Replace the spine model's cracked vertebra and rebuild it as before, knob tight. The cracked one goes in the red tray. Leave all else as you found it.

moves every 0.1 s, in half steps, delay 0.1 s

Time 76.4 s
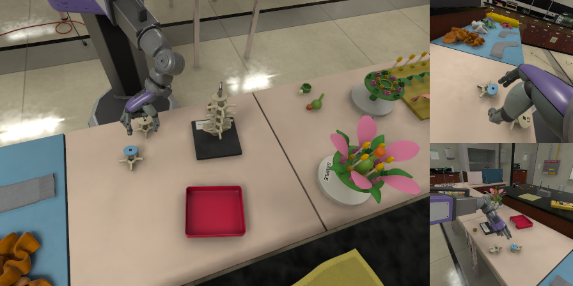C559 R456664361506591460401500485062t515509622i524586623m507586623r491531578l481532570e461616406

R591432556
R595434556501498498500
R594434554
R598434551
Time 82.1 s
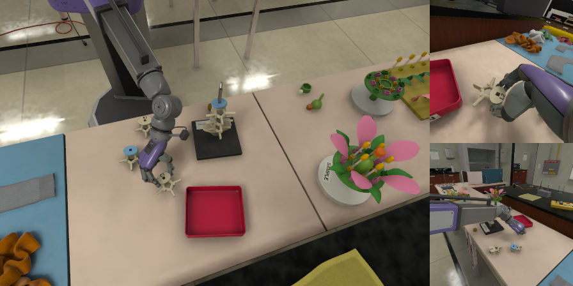C559 R471684324527591469425500434035t515518622i524568623m507567623r492528565l483531557e463632380

R497516501
hold
hold
hold
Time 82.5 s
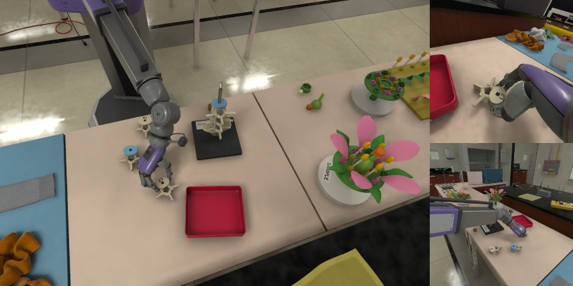C559 R470688323526591469424500434035t515518622i524568623m507567623r492528565l483531557e462636379

Rt503519496m499492497r500501498
hold
hold
R498496499
hold
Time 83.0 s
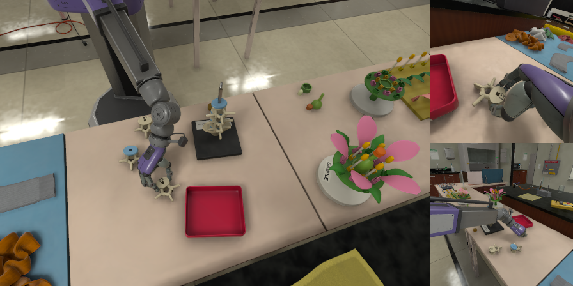C559 R470688323526591469424500434035t516518622i524568623m506567623r492529565l483531557e462635379

hold
hold
Rt500514497i499492499m500494498
Rt500505499i500497499m500498499r500500499
Rt500499500i500501500m500501500r500500501
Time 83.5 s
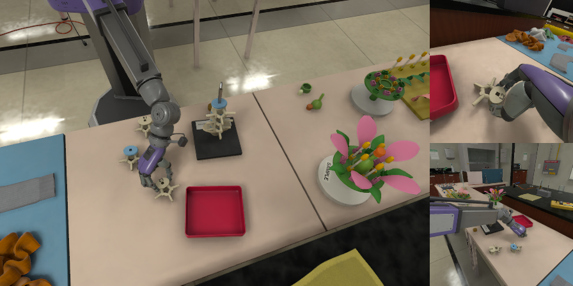C559 R470688323526591469424500434035t516518622i524569623m506567623r492529565l483531557e462635379

Rr499500500
Rt500499500i500501500m500501500r500500499
Ri500501500m500501500r500500499
Rt500497500i500503500m500503500
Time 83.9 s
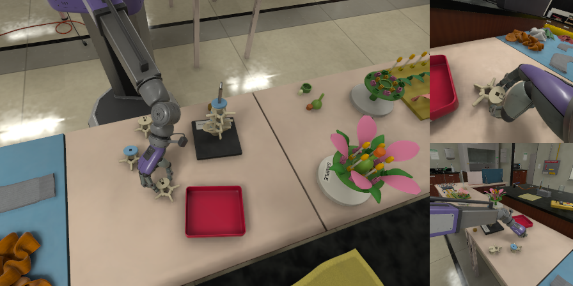C559 R470688323526591469424500434039t516516622i524570623m506568623r492529566l483531557e462635379

Rt500495500i500508500m500508500r500500503l500500503
Rt500493500i500512500m500513500r500501505l500500505
Rt499492500i500513500m500514500r500501505l499501510
Rt499493500i500510500m500512500r500501503l500500506
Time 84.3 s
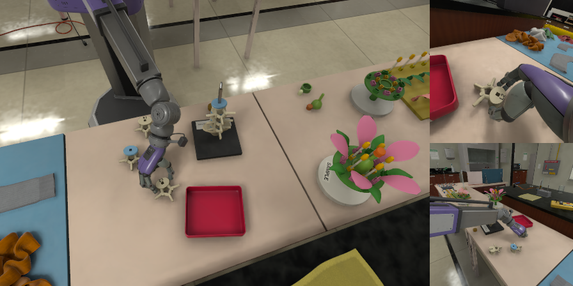C559 R470688323526591469424500434051t516511622i524578623m506576623r492529568l483531559e462635379

Rt499496500r500501503
R499496502t500499500r499501503l500500505
R499484502t500502500r499501503
R499466506t500503500r499501503
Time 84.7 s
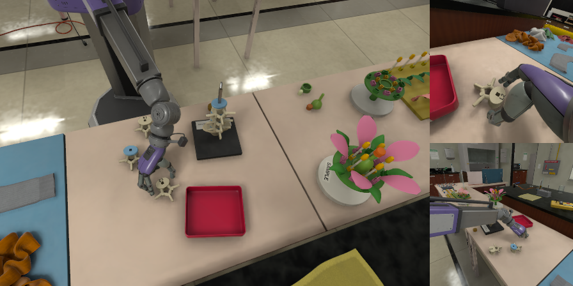C559 R470688323526591469424500434068t515504622i524588623m506588623r492530573l482531565e462635379

R504440521r500501503l500501502
R511422540500504500500
R518414563500510500500l501501502
R523414581500516500500
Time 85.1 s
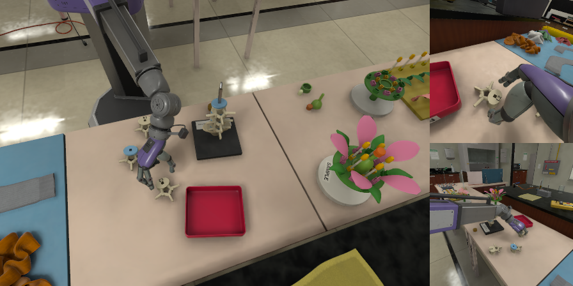C559 R471679326526591469424500435066t515507622i524588623m506588623r491531577l482531569e463627382

R528418594500520500500
R531420597500522500500l500501501
R532422598500524500500
R535422597500524500500
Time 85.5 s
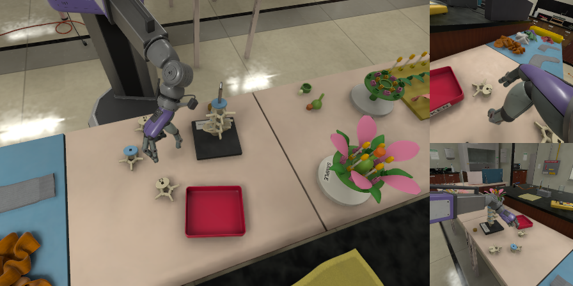C559 R476663342522591466417500444065t515507622i524588623m506588623r491532578l482532570e469614396

R539424594500524500500
R544424592500522500500
R552424589501522498500
R561428584501522498500
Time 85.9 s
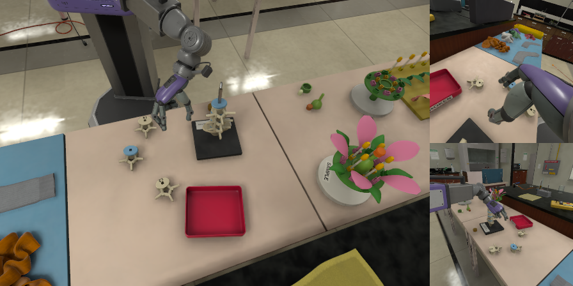C559 R483649360517591463409499458065t515508622i524588623m506588623r491532578l482532571e479602410

R575438576503524499500
R589452566502524501500
R599476547502522501500
R600500527500518500500
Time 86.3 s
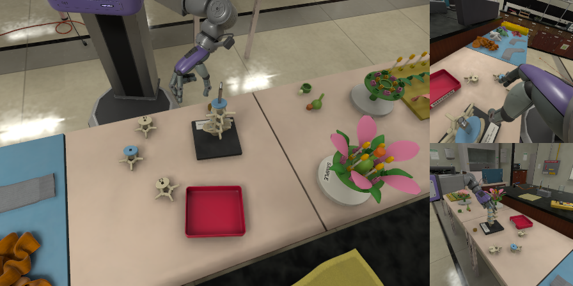C559 R496637374512591461404500472065t515508622i524588623m506588623r491532578l482532571e495592419

R582522498500514500500
R557532480500510500500
R531532470
R514524473
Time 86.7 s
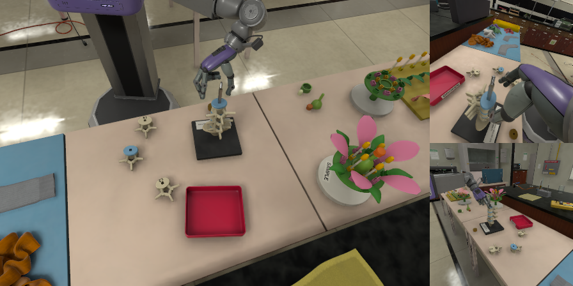C559 R512640376507591460402499482065t515508622i524588623m506588623r491532578l482532571e513594417

R503512484
hold
hold
hold
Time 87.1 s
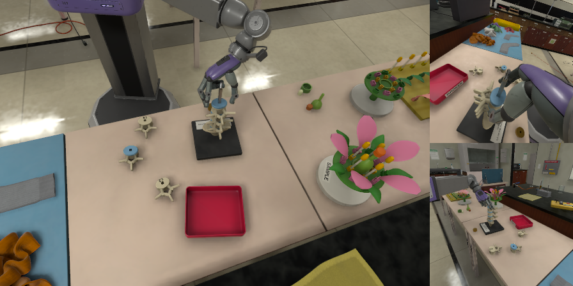C559 R514643372507591460402500482065t515508622i524588623m506588623r491532578l482532571e515597414

Rt500503500m500497500
Rt500507500i500496500m500493500
Rt500510500i500493500m500490500
Rt500510500i500490500m500489500
Ri500491500m500489500
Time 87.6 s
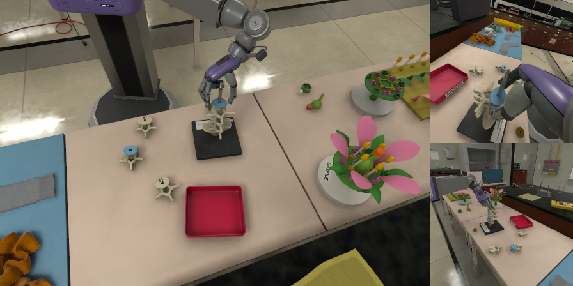C559 R514643372507591460402500482052t515515622i524582623m506580623r491532578l482532571e515597414

Rt500497500i500491500m500494500
Rt500492500m500499500
Ri500493500m500500499
Rt500503499i499496499m500496498l501500500
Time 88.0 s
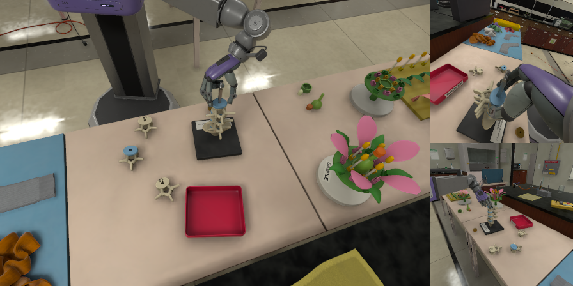C559 R514643372507591460402500482047t515512622i524574623m506574624r491532578l482532571e515597414

Rt500511498i499494499m500493498r500499497l501500498
Rt501516498i499493499m500491498r500499496l502499496
Rt501511498r500499496
R499490502i499492499r500499496l502499496
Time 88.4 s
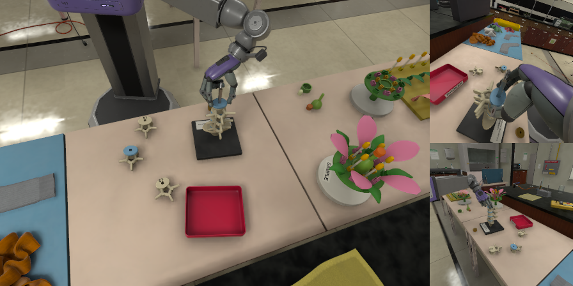C559 R514643372507591460402500482042t515516622i524572623m506573623r492531576l482532568e515597414

R500476500r500499496l501499496
R498452499r500499496l501499496
R498428499r500499496l501499496
R497408501m500492498r500499496l501500496
